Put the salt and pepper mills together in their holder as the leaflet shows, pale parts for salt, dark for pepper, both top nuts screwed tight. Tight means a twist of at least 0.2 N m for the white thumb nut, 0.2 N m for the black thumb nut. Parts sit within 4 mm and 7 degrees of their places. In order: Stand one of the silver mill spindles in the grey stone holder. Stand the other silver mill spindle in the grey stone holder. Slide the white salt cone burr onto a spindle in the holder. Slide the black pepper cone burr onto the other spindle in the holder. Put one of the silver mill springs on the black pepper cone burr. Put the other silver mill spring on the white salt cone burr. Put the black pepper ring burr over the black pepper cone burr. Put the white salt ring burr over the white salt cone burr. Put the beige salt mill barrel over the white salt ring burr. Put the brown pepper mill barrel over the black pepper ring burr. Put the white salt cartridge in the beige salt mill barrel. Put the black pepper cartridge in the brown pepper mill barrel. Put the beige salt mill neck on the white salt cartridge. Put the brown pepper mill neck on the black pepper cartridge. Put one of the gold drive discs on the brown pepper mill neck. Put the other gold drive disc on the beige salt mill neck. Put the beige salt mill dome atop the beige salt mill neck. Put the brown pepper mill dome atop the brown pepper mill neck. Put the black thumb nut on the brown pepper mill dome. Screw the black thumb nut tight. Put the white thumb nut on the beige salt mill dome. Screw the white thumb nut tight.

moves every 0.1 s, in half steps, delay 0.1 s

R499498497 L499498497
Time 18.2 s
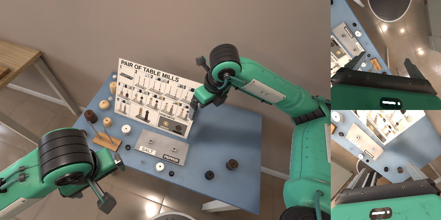C557 R543623331500600500583500556110e625608319 L465623271499600500417499444110e391607228

B500501497
B502505491
B504510482
B506515472
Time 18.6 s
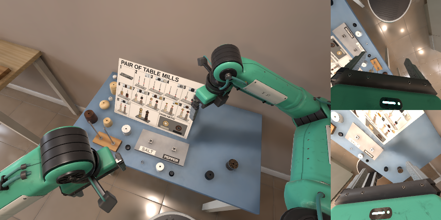C557 R544623331500600500584500555110e626608318 L466623272499600500416499446110e391607230

B507520462
B509525453
B511528445
B513532438
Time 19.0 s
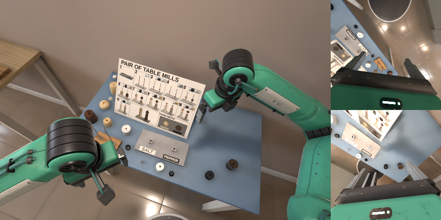C557 R551623326500600500590500544110e630608305 L466623277499600500410499456110e388607242

B514535432
R499498497 L499500497 B515538426
B517540421
B518542418
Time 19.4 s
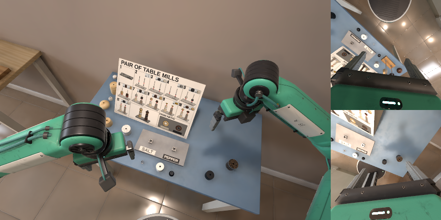C557 R563623316500600500597500526110e636608281 L470623285499600500403499475110e386607265

B518543416
B518544414
B519544415
B519544416
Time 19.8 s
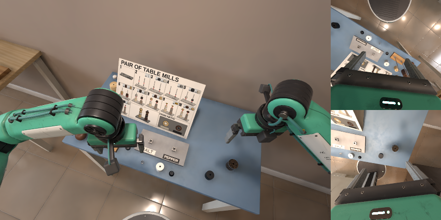C557 R574623301500600500600500501110e637608249 L476623293499600500400499499110e390607294

B518542418
B516540421
B515538426
B514535432
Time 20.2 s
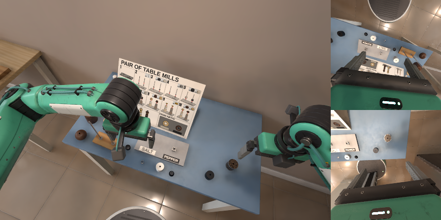C557 R581623285500600500598500478110e630608219 L484623300499600500402499522110e401607321

B513532438
B511528446
B509524454
B508519463
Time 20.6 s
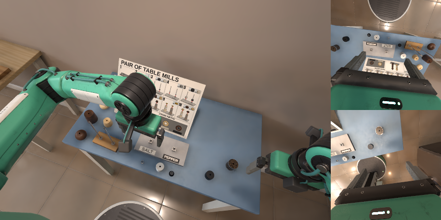C557 R583623272500600500592500462110e619608198 L490623303499600501408499538110e413607340

B506515472
B503510482
B501505491
hold
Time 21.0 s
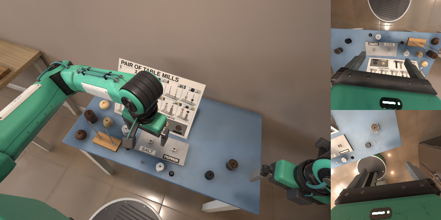C557 R584623266500600500589500455110e613608188 L493623305499600501411499545110e420607348

hold
hold
hold
hold
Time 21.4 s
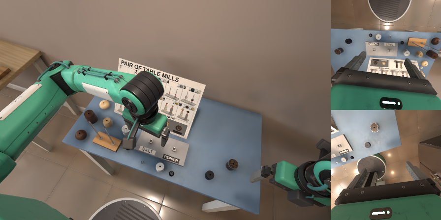C557 R584623266500600500589500455110e613608188 L493623305499600501411499545110e420607348

hold
hold
hold
R498504499e500508504 L498506499e500508500
R496518498e500522504 L496518498e500520500
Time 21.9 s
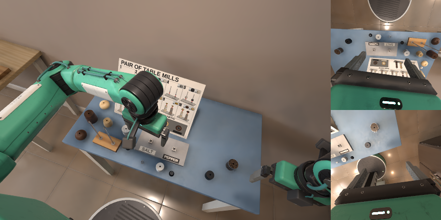C557 R584623266500600500589500455110e613608188 L493623304499600501411499545110e420607348

R496534498e500538504 L496534498e500536500
R498546499e499548502 L498546499e498548499
R498552499e498548499 L497554501e496552498
R496546498e500544500 L496548498e496548498
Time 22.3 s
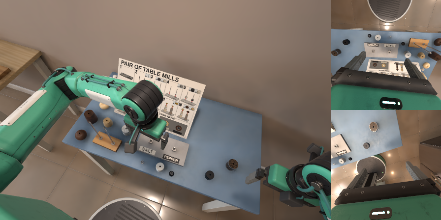C557 R584631266500600500589500455110e613614188 L493631305499600501411499545110e420614348

R496540498e501542503 L496540498e500542500
R496540498e500546504 L496540498e500544500
R496544498e500548504 L498544499e500546500
R496544500e500548504 L498546499e500548500
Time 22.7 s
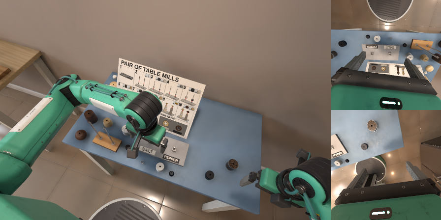C557 R584641266500600500589500455110e613623187 L493641304499600501411499545110e420623348

R497538501e501546507 L498538499e502542501
R498524499e500540509 L496524498e502534501
hold
hold
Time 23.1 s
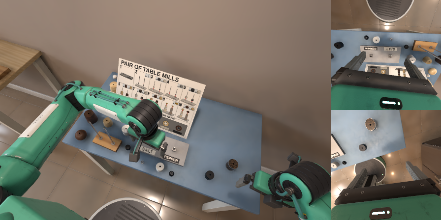C557 R584648266500600500589500455110e613633188 L493648305499600501411499545110e420632348

R496498498
hold
hold
hold
L500500500501500498500
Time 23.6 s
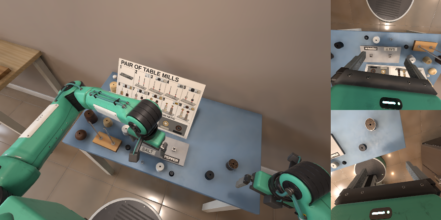C557 R584648266500600500589500455110e613633188 L493648304499600501411499545110e420632348

L506500501501500494500
L515498505501502487500e493498501
L525496507501502483500e489492504
L535494511503502477500e487494505
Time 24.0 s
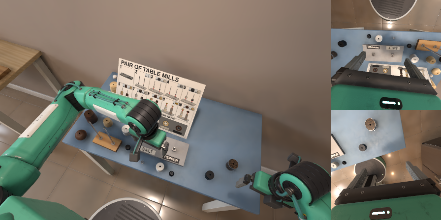C557 R584648266500600500589500455110e613633188 L496648305505600501411504546110e420632348

L544490513505504469500e488498501
L554484517507506464500e483496503
L558476522512508459500e481492504
L564466528516510455500e481492503
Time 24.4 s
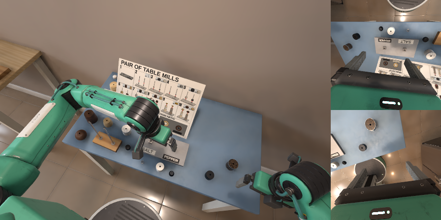C557 R584648266500600500589500455110e613633188 L506646308527596505416521549110e417631349

L570454534520514450500e473492506
L574442535526518446500e473490506
L572426539532520442500e474490504
L569406537540522439500e472490503
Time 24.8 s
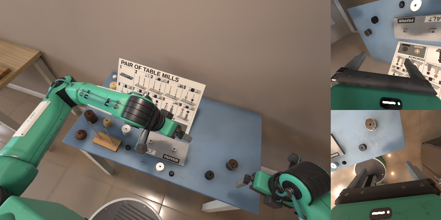C557 R584648266500600500589500455110e613633188 L523634317564576515436541565110e412627350

L561388534550526437500e470490504
L550374526559528436500e468490503
L535364515568530436500e469490501
L520352500576530438500e466486502
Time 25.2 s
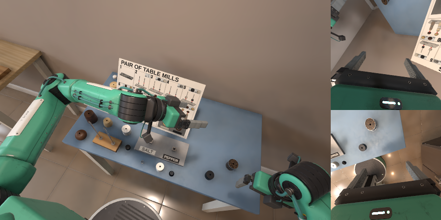C557 R584648266500600500589500455110e613633188 L535609322592533521469530590110e406624351

L504352482586530440500e469488501
L487354461594530441500e469490501
L470372439601530444500e470492500
L457392424607528447500e472492499
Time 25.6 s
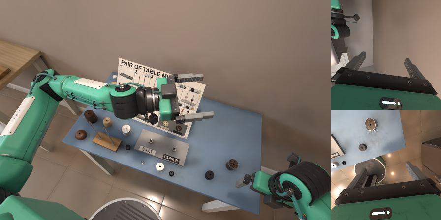C557 R584648266500600500589500455110e613633188 L535583317599490508491483598110e401621351

L447418408610526450500e470494500
L439452401612524456500
L436480397614524461500
L437514402614522465500
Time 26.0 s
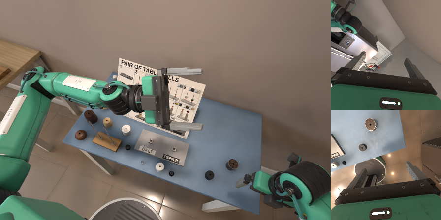C557 R584648266500600500589500455110e613633188 L523569296588467465488415551110e393617351

Re500500504 L441542412613522467500e475494498
Re500498504 L446564430612520471500e479500497
Re500500504 L450584449611518477500e479498497
L456594472607518482500e479492497
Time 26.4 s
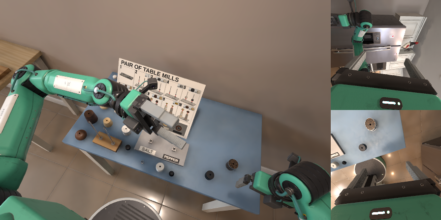C557 R584648266500600500589500455110e613632188 L512581281576492435471407478110e387615350

L461598494600516488500e481494498
L467596514594514491500e481492498
L472590529588512495500e483494499
L474582539580510498500e486492498
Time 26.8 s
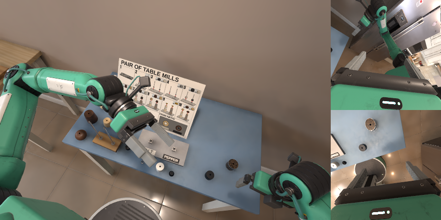C557 R584648266500600500589500455110e613632188 L506599282570528434461438432110e384614349

L476570549570508500500e488494497
L477558551563506502500e488492497
L480548550555506505500e492492499
L481538546546504505500e495490498
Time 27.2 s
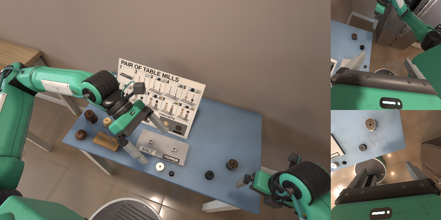C557 R584648266500600500589500455110e613632188 L501614294566559454456481412110e380612349

L484530541537502506500e494500499
L485520533529500504500
L489514524520500504500
L492506512512500503500
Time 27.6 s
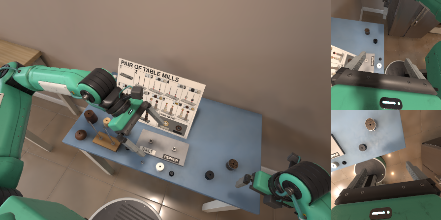C557 R584648266500600500589500455110e613633188 L499619301564569466456497410110e379611348

hold
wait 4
L496498498
L495498498
hold
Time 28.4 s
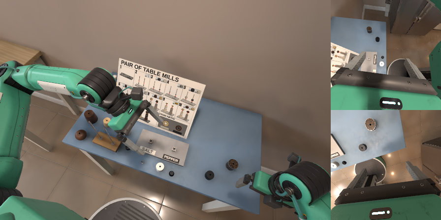C557 R584648266500600500589500455110e613633188 L498620302563571469456500410110e379610348

hold
hold
L487508505501502498460
L469520515501504498460
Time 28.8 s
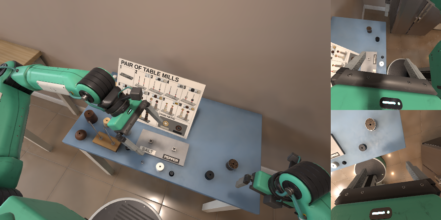C557 R584648266500600500589500455110e613633188 L498620302563571469456500410107e379610348

L444536528500506500460
L424548538500508500460
L413558542500510500460
L412562544500510500500
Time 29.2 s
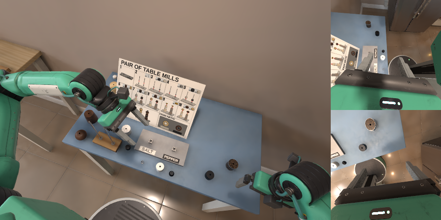C557 R584648266500600500589500455110e613633188 L486628309562571466451500413068e366617344

L414564545500512500500
L414566545502512501500
L415568543501514503500
L416570541499514502500e433504448
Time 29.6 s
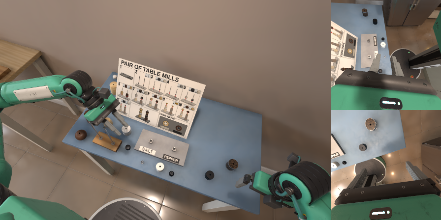C557 R584648266500600500589500455110e613633188 L468642318559570461444501417030e346624333

L419572540500516500500e442500452
L421574539502518501500
L424578538502520501500
L424582538499520502500
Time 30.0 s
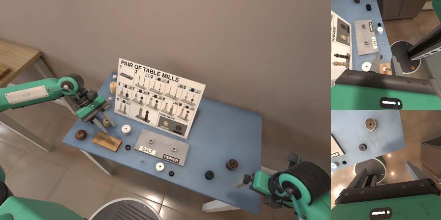C557 R584648266500600500589500455110e613633188 L449659328553571453433500426030e332626321

L426588537500520500500
L430584534502522501500
L432584529502524501500
L439582528502524501500
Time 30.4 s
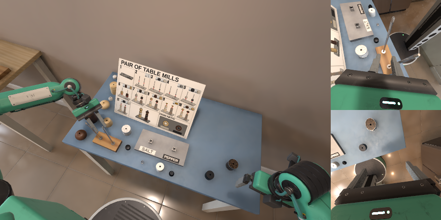C557 R583648266500600500589500455110e613633188 L436675335546570446424500435030e329627318

L453568521502520501500
L470544513500514500500
L484520506
hold
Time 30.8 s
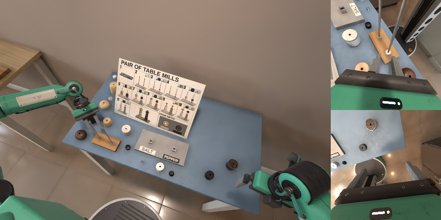C557 R583648266500600500589500455110e613633188 L428688339540570440417501445030e330631318

hold
L501498498502500501500
hold
hold
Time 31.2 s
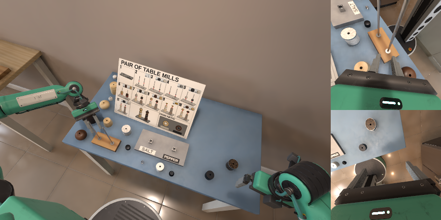C557 R583648266500600500589500455110e613633188 L427688339539570441416501445030e330631318

hold
hold
hold
L502498490
L506500481
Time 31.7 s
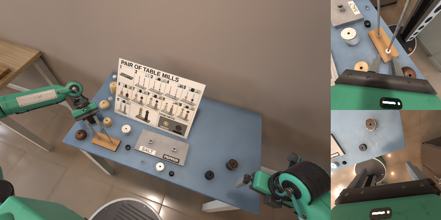C557 R583648266500600500589500455110e613633188 L427688339539570441416501445030e330631318

L514500469
L518500460
L516500463
L511500476
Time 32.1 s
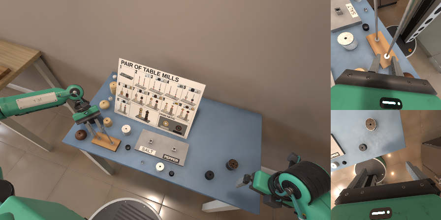C557 R583648266500600500589500455110e613633188 L430689333539571441416501445030e330631317

L505498489
L502498495
hold
L501498498500500500470
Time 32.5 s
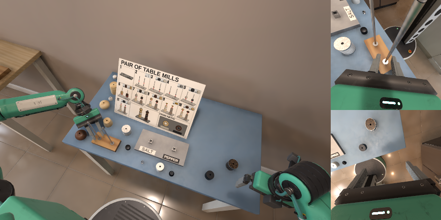C557 R584648266500600500589500455110e613633188 L432689330539571441416501445030e330631317

hold
hold
L498500499
hold
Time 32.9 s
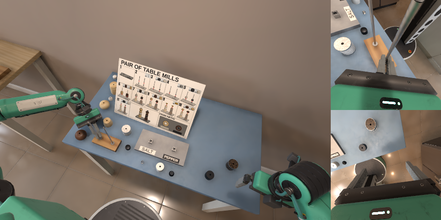C557 R583648266500600500589500455110e613633188 L432689330539571441416500445005e330631317

hold
hold
L499488497
L501476498
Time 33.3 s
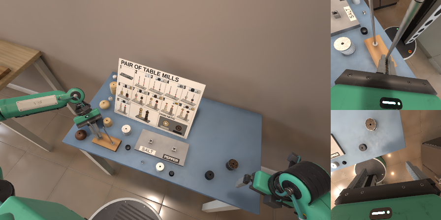C557 R584648266500600500589500455110e613633188 L432689330539570441416501445005e330631317

L506464501
L518462504
L543468511e536504533
L571474518e555516549
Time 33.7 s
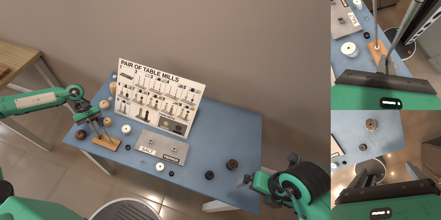C557 R583648266500600500589500455110e613633188 L436681332539571441416500445005e332631320

L590478518
L598480515500498500500
L600484503
L599492489
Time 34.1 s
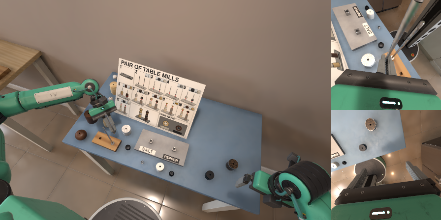C557 R584648266500600500589499455110e613632188 L453678335539571441417500445005e343635329

L599500474501498498500
L597506464
L590510459500498500500e572520530
L581510460500498500500e567516526
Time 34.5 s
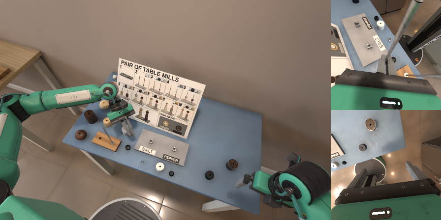C557 R584648266500600500589500455110e613632188 L474678329539571441417500444005e359641337

L560508468
L537506477501498498500
L516502489
L502500495
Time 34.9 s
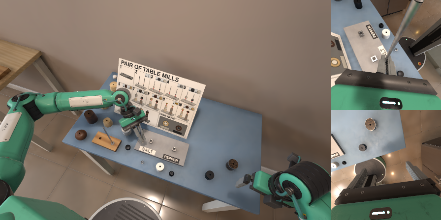C557 R584648266500600500589500455110e613632188 L485680324540571442418500443005e370643341

hold
hold
L510500502
L521502507
L536506512
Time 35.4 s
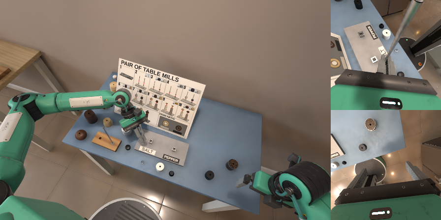C557 R584648266500600500589500455110e613632188 L486680324540571442418500443005e371644341

L543508512
L533512508
L515514505
L504516502
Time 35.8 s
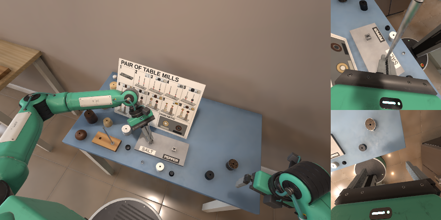C557 R584648266500600500589500455110e613632188 L494682326540571442417500444005e379646343

L500520500
hold
hold
L500526500
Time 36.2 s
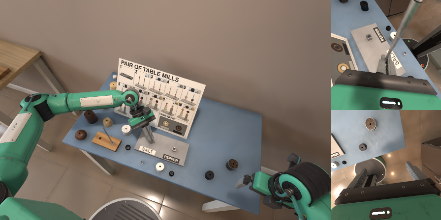C557 R583648266500600500589500455110e613632188 L494682326540570441417500444005e379646343

L500530500504498502500
L500532500505498502500
hold
hold
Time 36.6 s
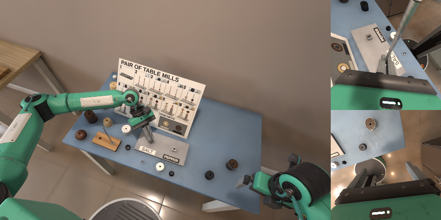C557 R583648266500600500589500455110e613632188 L495683326540570441418500443005e380646343

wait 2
L500524500
L498518499
L497512497
L496508498
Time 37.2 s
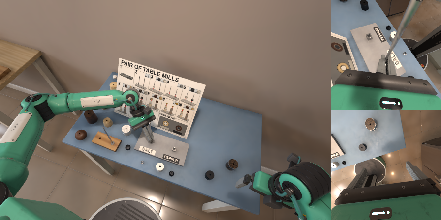C557 R584648266500600500589500455110e613633188 L495683326540570441418499443005e380646343

L496506498504498502500
hold
L498504499502498501500
L497504501
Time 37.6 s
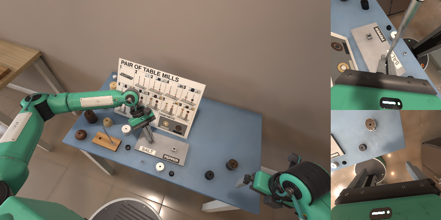C557 R584648266500600500589500455110e613632188 L495683326540571442418499442005e379646343

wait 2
L496506498
hold
L494504499
L493506501
